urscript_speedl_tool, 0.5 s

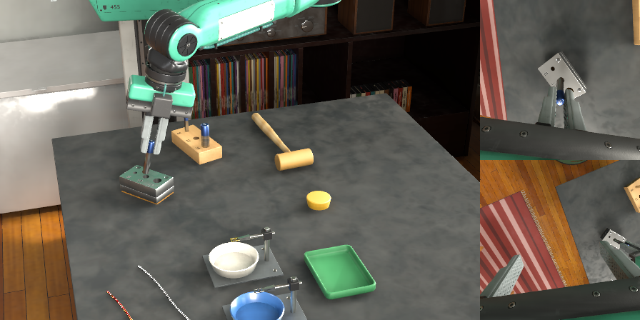R -397 427 1365, 0 100 0, 100 0 9, 110. L -171 668 1249, -24 97 -3, 96 24 14, 11. Camera 764, -1 49 87, 100 2 0

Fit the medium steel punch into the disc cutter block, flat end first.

speedl(in_tool([0.000, 0.000, 0.000, 0.00, 0.00, 0.00]), a=5) # right
rq_move(0) # right
speedl(in_tool([-0.001, 0.000, 0.020, 0.00, 0.00, 0.00]), a=5) # left
rq_move(255) # left
